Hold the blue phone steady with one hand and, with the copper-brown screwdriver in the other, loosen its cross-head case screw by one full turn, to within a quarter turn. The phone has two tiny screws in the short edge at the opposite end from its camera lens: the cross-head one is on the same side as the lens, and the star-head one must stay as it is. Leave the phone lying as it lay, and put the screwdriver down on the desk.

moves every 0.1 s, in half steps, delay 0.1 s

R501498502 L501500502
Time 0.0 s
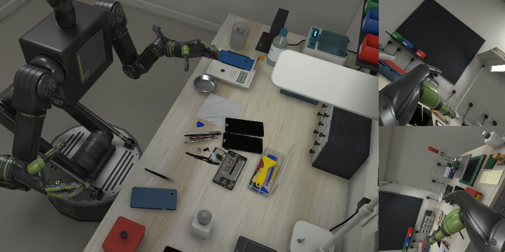C550 R444691373588485545548533419096t515488623i521606624m504606625r487607622l472604602e386759405 L531696492534495406415542467096t515512623i521394624m504394625r487393622l472396602e463772563

R501494502 L501496502
R503482501e500484500 L503482501e500484500
R504466502e501466502 L503466501e498466501
R502452503e500456500 L501454502e500456500
R501446502e498450492 L502448503e510454496
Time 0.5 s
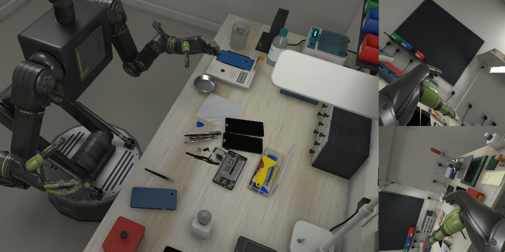C550 R444685373588485545548533419096t515488623i521606624m504606625r487607622l472604602e386753405 L531690492534495406415542467096t515512623i521394624m504394625r487393622l472396602e464766563

R501446502e498452492 L501448502e510456496
R503456501e501458497 L503458501e502458499
R503460501e501460502 L501460502e497460499
R501458502e500458500 L502458503e499460498
R501458502e500460500 L501460502e500460500
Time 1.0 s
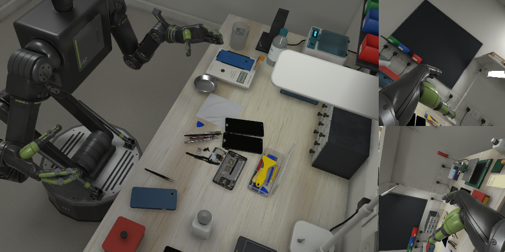C550 R444672373588485545548533419096t515488623i521606624m504606625r487607622l472604602e386741404 L531677492534495406415542467096t515512623i521394624m504394625r487393622l472396602e465754562

R501462502e501462502 L501464502e497462502
R502470503e502468511 L501472502e487464506
R502484503e502482511 Le486476504
L501498502
hold
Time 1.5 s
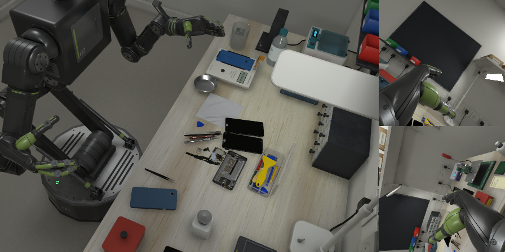C550 R444667373588485545548533419096t515488623i521606624m504606625r487607622l472604602e386734405 L531672492534495406415542467096t515512623i521394624m504394625r487393622l472396602e463747563

hold
R501496502
hold
Ri499500500m500495500r500499500
Ri497500500m500471496r500482501l500495503
Ri495500500m501447477r501452490l503467506
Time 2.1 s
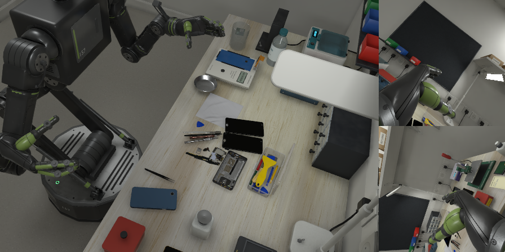C550 R444666373588485545548533419096t515488623i520606624m504596625r487601622l472603603e386734405 L531671492534495406415542467096t515512623i521394624m504394625r487393622l472396602e463747563

Rm502448460r502438461l507440489
Ri497500500m502470456r502457450l507444460
Rl502472455
Rm500499489r501498481
Rm500499497l500502491
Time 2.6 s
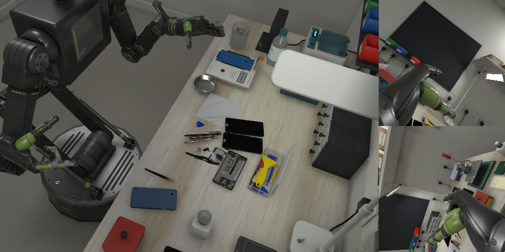C550 R444666373588485545548533419072t515488623i515605624m506544576r490540571l478539564e386734405 L531671492534495406415542467096t515512623i521394624m504394625r487393622l472396602e463747563

R506498501t500504501i500493501r500500495l501500496
R523498495t500512501i500484501
R549498489502498499500t500514501i500485501
R590500482t500513500i500487500
R626504479500498500500t500512500i500487500
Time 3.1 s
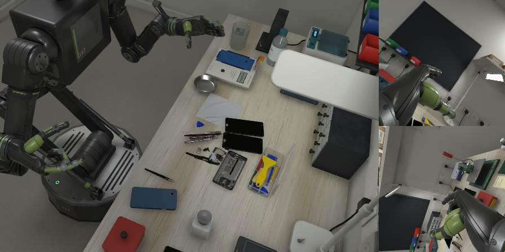C550 R455667370587484546549533419048t515502624i515588625m506543575r490540566l479539560e389733403 L531671492534495406415542467096t515512623i521394624m504394625r487393622l472396602e463747563

R634504486497498499500t500513500i500488500e553490479
R625504494493500500500t500513500i500488500e555490483
R625504505488504503500t500511500i500488500e556488484
R630502514483504503500t500509500i500488500
R629502522479504504500t500509500i500488500
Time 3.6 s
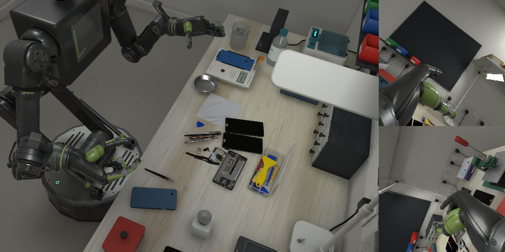C550 R491668370587490548549526417021t515520624i515568625m506543575r490540566l479539560e404730398 L531671492534495406415542467096t515512623i521394624m504394625r487393622l472396602e463747563

R624502530473506502500t500510500i500495500 L501498502
R616502539469506500500t500511500i500496500
R610500545465506500500t500506499i501491498m500500499r500500499l500500499
R611498559454504498500t500502500i500498500m500501500r500501500
R613496574445504494500t500508498i501493498m500500499r500500499
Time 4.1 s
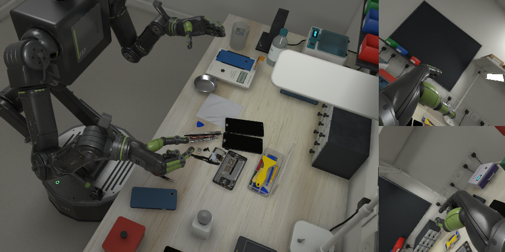C550 R522670380589506546546498411003t515532624i516557625m506543574r490540566l479539560e422727399 L531671492534495406415542467096t515512623i521394624m504394625r487393622l472396602e463747563

R601494581441502492500t502518494i503485494m500500497r500500497l501500497
R587494585440500490500t500501500i500499500m500499500r500500501l501500500
R570496586438498487500i498509502m500500501l500500501
R558498591437494485500t499494502r500500502
R546500594436490483500i499505501
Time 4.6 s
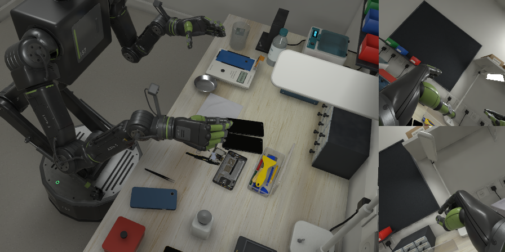C550 R544670401589520540544450425000t515536624i516557625m506543574r490540566l479539559e433725404 L531671492534495406415542467096t515512623i521394624m504394625r487393622l472396602e463747563

R538506596436488483500
R527512598433486483500
R520518601433482483500
R510526593438480484500
R503532585442478486500
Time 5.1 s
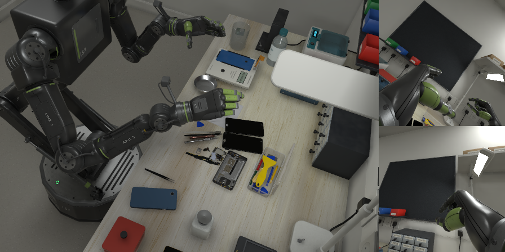C550 R553675430588531536539410482003t515534624i516560625m506544574r490540566l478539560e436718398 L531671492534495406415542467096t515512623i521394624m504394625r487393622l472396602e463747563

R497542584441476487500
R491550585438474487500
R485558575441472487500
R481562565443472491500
R476570557442472493500
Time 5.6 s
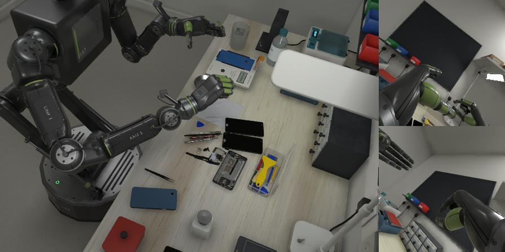C550 R551689449584540537526411536003t515534624i516560625m506544574r490540566l478539560e437704389 L531671492534495406415542467096t515512623i521394624m504394625r487393622l472396602e463747563

R472576550439472493500
R469580531439472495500
R469584507439472500500
R470588493439472500500
R469594491439474500500
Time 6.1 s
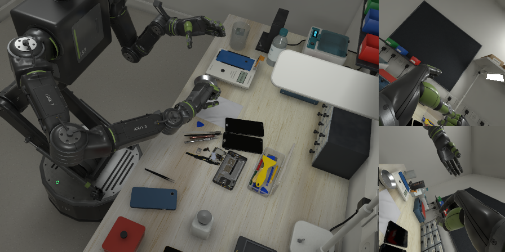C550 R542714455577557529504450587003t515534624i516560625m506544574r490540566l478539560e442679384 L531671492534495406415542467096t515512623i521394624m504394625r487393622l472396602e463747563

R468604494437474501500
R471608494440474502500
R476598496452480502500
R482584497465486500500
R488562500481492500500
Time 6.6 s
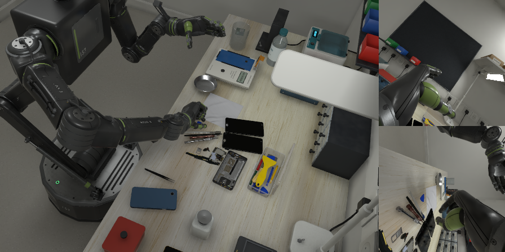C550 R536741452573567514485496599003t515534624i516560625m506544574r490540566l478539560e450671389 L531671492534495406415542467096t515512623i521394624m504394625r487393622l472396602e463747563

R494542501491496501500
R496520500
hold
R498498501
hold
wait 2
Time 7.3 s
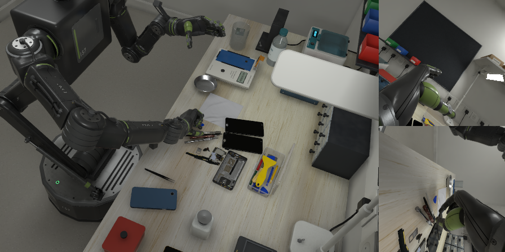C550 R535747452572568512483500599003t515534624i516560625m506544574r490540566l478539560e451674390 L531671492534495406415542467096t515512623i521394624m504394625r487393622l472396602e463747563

hold
R498496501
hold
R498496501
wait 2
R498502497t500505500i500496500
R499508494
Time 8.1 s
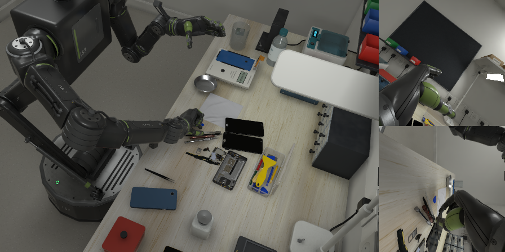C550 R535746452572568512483500599003t515534624i516560625m506544574r490540566l478539560e451673390 L531671492534495406415542467096t515512623i521394624m504394625r487393622l472396602e463747563

R498510492500498500500t500505500i500496500
R499510494t500504500i500496500
R500510496t500504500i501496500
R499512498t500504500i501495500
R499510498t501504499i501495499r500500499
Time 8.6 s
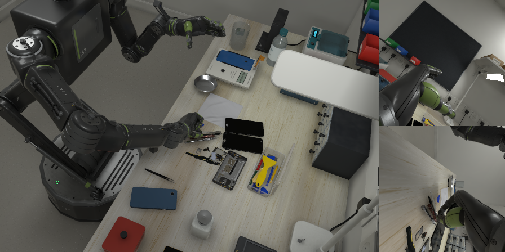C550 R535750450572568513482500598000t515541625i517554626m506543574r490540566l478539560e450677390 L531671492534495406415542467096t515512623i521394624m504394625r487393622l472396602e463747563

R497508499t501509497i502490497m500500497r500500497l501500498
R498504501i501491497
R498502501t500505498i500495498m500500497r500500497l501500497
R498500501m500500497r500500497
Ri501496499m500500497l500500498
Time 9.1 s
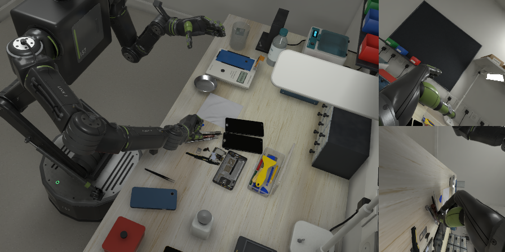C550 R535752450572568513482500598000t515541624i516552626m506544570r490540562l479539556e450678390 L531671492534495406415542467096t515512623i521394624m504394625r487393622l472396602e463747563

Rr500501498l500501498
hold
Rt501504499
R498500501
hold
Rt500505498
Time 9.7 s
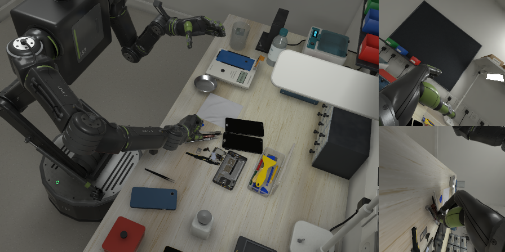C550 R535752450572568513482500598000t515541624i517552626m506544568r490541560l479540555e450678390 L531671492534495406415542467096t515512623i521394624m504394625r487393622l472396602e463747563

R500500500
hold
R497500499i500497499
R490500499t500504499
R482500497
R469500496
R461500494i501498499
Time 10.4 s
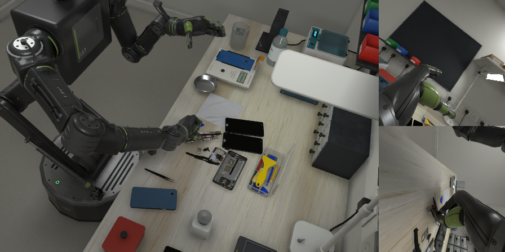C550 R532752450572568513482500598000t514540624i517551626m506544568r490541560l479540555e448678388 L531671492534495406415542467096t515512623i521394624m504394625r487393622l472396602e463747563

R458498493
R461498494t501507497i501496498
R459500495m500500499r500501499
R458500493t501509498i500496498
R460500492
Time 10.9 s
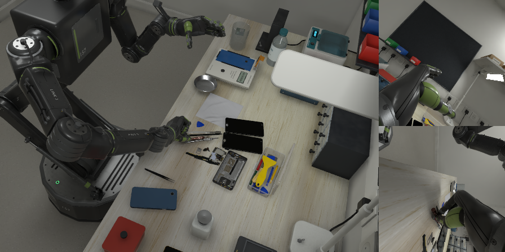C550 R521753448572568513482500598000t514539624i517550625m506544568r490541560l479540555e440677383 L531671492534495406415542467096t515512623i521394624m504394625r487393622l472396602e463747563

R461500494
R459500495t502510497i501495498l500500499
R458500493497500499500t502512497i501493498m500501499
R458500493m500501498r499501499l500501499
R459500495t502512497i501492497
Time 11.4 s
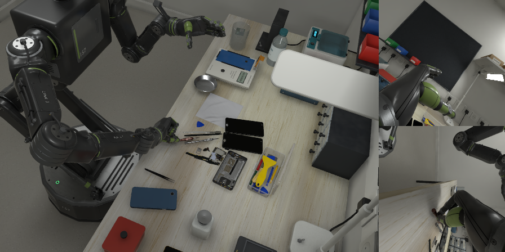C550 R510753446572568513482501598000t513541625i517550625m506544567r490542559l479540554e432676379 L531671492534495406415542467096t515512623i521394624m504394625r487393622l472396602e463747563

R461500494r500500499
R460500492m500500501
R458500493t503510497r500499501
R459500495l501499501
R459500495
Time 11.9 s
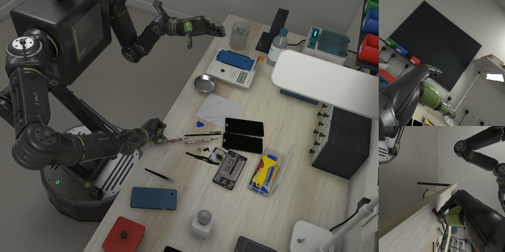C550 R500753444572568513482501598000t513542625i516552626m506545566r490542559l478541553e423675375 L531671492534495406415542467096t515512623i521394624m504394625r487393622l472396602e463747563

R461500494t503511497i502489496
R466500495t503508497i502492497
R472500496
R479500496t503509497i501489497
R485500498t503514496i502485495m500500499r500501498l500501499
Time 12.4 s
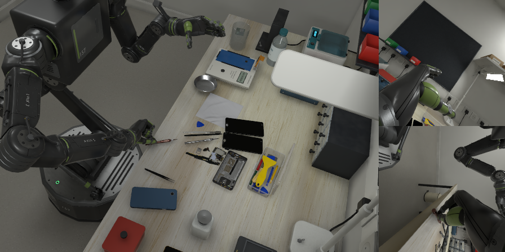C550 R490753442572568513482501598000t513543624i517553626m506545567r490541560l479540554e415675373 L531671492534495406415542467096t515512623i521394624m504394625r487393622l472396602e463747563

Rm500500498l500501498
Rt503513496i502487495m500500497r500501498
Rt504511496i501488495m500500498
hold
R500498500i502488496
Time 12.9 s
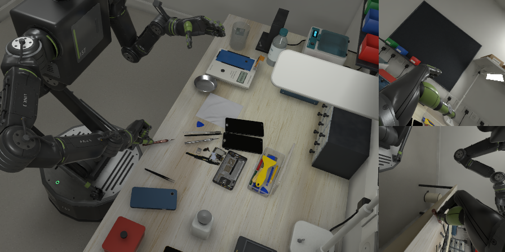C550 R489753442572568513482500598000t512543625i517552626m506545564r490542558l478541552e414675373 L531671492534495406415542467096t515512623i521394624m504394625r487393622l472396602e463747563

R500494500t503506498i500492497m500500503r500500501l501500501
R498486501t502497500i499501499m500499507r500500502l501499504
R499478503t502492500i498508500m500499508r500498506l501497505
R499474503t502493499i499510500m500500507r500499504l500499505
R501472502m500500504l500499504
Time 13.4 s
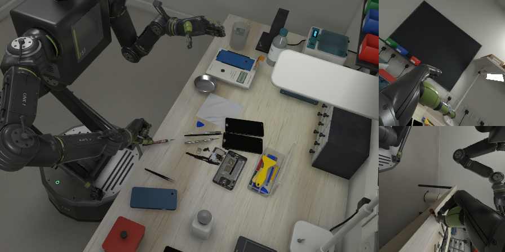C550 R489750442572568513482500598000t514538625i516554626m506543571r490541562l479539557e414671373 L531671492534495406415542467096t515512623i521394624m504394625r487393622l472396602e463747563

R498472501r500500502l500500502
R498482501r500500502
Rr500500502
R501498502r500500502
Rr500499501
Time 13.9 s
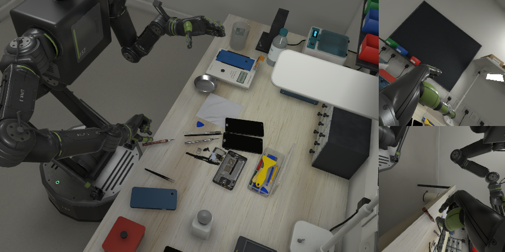C550 R489746442572568513482500598003t515533624i516560625m506544574r490541565l479539559e414668373 L531671492534495406415542467096t515512623i521394624m504394625r487393622l472396602e463747563

hold
hold
R502502499500496500500t500504500i500496500
R503504498500492500500
R504506495500492500500t500504500i500496500
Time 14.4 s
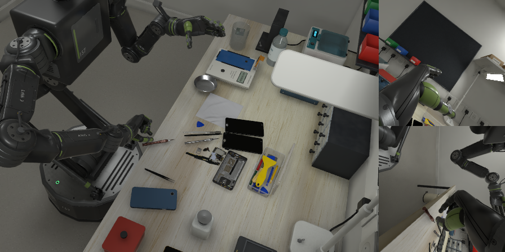C550 R489746442572568514480500598001t515535624i516558625m506544574r490540566l479539559e414669373 L531671492534495406415542467096t515512623i521394624m504394625r487393622l472396602e463747563

R504510495500492500500t500504500i501496500
R505512497502492499500i501496500
R503514498502492499500t500504500i501495500
R503514498500494500500t500504500
R502514499500496500500t500503499i500497499
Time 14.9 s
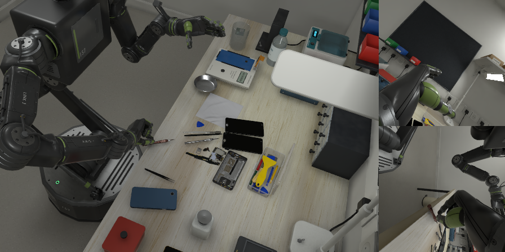C550 R491750440570568520473500596000t515540625i517553626m506544574r490540566l479539559e415672373 L531671492534495406415542467096t515512623i521394624m504394625r487393622l472396602e463747563

R500510500t501508497i501491497m500500498r500501498l500501499
R500508500t501506498i501494498m500500497r500500497l501500498
Rt500505499m500500497r500500497l501500497
Rm500500497r500500497l500500498
Rm500500497l500501498
